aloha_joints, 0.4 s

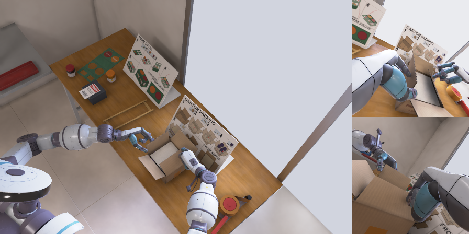R joints 100 61 -90 82 -10 42 82, 805 -272 150, 26 57 -78, 32 71 62, 0, tips 30 55 100, 27 55 152, 9 55 93. L joints 64 32 -49 108 42 -39 81, 743 -88 155, 2 -89 -46, -100 -3 2, 25, tips 21 -26 154, 22 -89 155, 9 -55 93. Torso joints 435. Base. Camera 93 -669 1828, 45 29 -84, 60 -80 5
[1.125, 0.560, -0.848, 1.887, 0.737, -0.680, 1.421, 0.21, 0.021, -0.026, 0.154, 0.022, -0.089, 0.155, 0.009, -0.055, 0.093, 1.753, 1.063, -1.578, 1.425, -0.175, 0.741, 1.425, 0.00, 0.030, 0.055, 0.100, 0.027, 0.055, 0.152, 0.009, 0.055, 0.093, 0.435, 0.000, 0.000, 0.000]

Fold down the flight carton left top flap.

[1.110, 0.384, -0.860, 1.948, 0.362, -0.998, 1.615, 0.10, 0.021, -0.029, 0.153, 0.022, -0.089, 0.155, 0.009, -0.055, 0.093, 1.824, 1.032, -1.672, 1.436, -0.293, 0.681, 1.534, 0.00, 0.030, 0.055, 0.100, 0.026, 0.062, 0.154, 0.009, 0.055, 0.093, 0.435, 0.000, 0.000, 0.000]
